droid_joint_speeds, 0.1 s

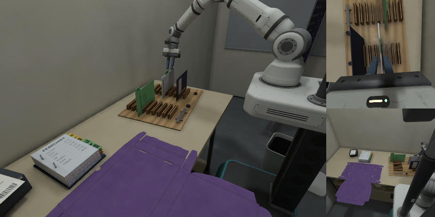R joints 15 53 77 26 62 -127, 677 -80 183, -4 42 -91, 99 12 1, 17. Torso joints 596. Base. Camera 125 904 535, 45 -73 -51, -86 -51 -3

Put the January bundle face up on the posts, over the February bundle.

[0.00, 0.25, -0.07, 0.05, -0.16, -0.09, 0.84, 0.000, 0.000, 0.000, 0.00]
